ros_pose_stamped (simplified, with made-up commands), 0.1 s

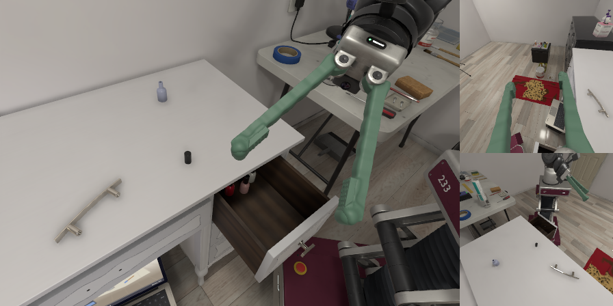R 504 128 486, 42 78 -47, 91 -40 13, 96. Camera 562 279 671, 1 -68 -73, -99 -12 9
pose: {position: {x: 0.5041, y: 0.1277, z: 0.4861}, orientation: {x: -0.700, y: -0.496, z: -0.460, w: 0.230}}
gripper: {position: 0.0960}

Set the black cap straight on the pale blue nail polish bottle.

pose: {position: {x: 0.5192, y: 0.0859, z: 0.4526}, orientation: {x: -0.743, y: -0.438, z: -0.465, w: 0.197}}
